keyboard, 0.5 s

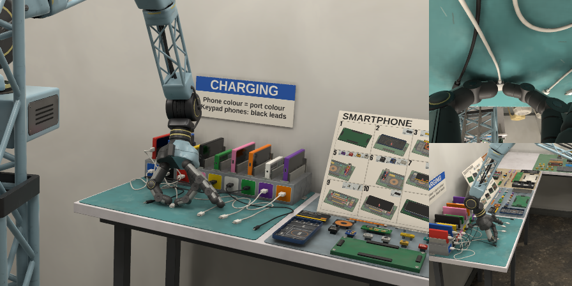R -88 488 1556, -4 89 -44, 96 -9 -28, 6, tips 0 -16 157, 30 125 156, 0 13 161, -30 125 157. Camera 495, 1 20 98, 100 -5 0

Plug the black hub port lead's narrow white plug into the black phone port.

> x6 thumb 0 5 -3 index 0 -11 9 middle 0 -8 -5 ring 0 -12 10
